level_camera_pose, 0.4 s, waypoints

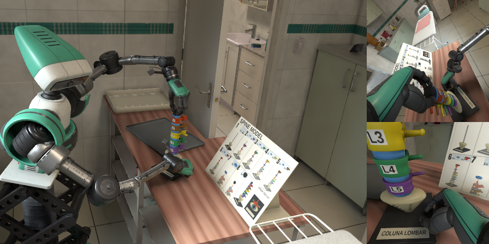R 45 934 1496, -26 81 53, 88 -2 47, 2, tips 21 34 123, 17 58 122, 6 44 73, -10 41 65, -21 39 58. L 16 649 1543, -1 100 1, -67 -1 74, 23, tips 16 -28 124, 24 -66 125, 6 -67 125, -10 -43 56, -22 -42 51. Base. Camera 958, 3 41 91, 100 -7 0
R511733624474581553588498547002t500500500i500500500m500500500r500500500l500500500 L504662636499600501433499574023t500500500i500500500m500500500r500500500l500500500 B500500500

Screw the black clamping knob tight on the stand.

R511738623473582551588500547012t494494502i498507503m500500499r500500499 L505663636499600500512500599008t500482495i499506499m500509497
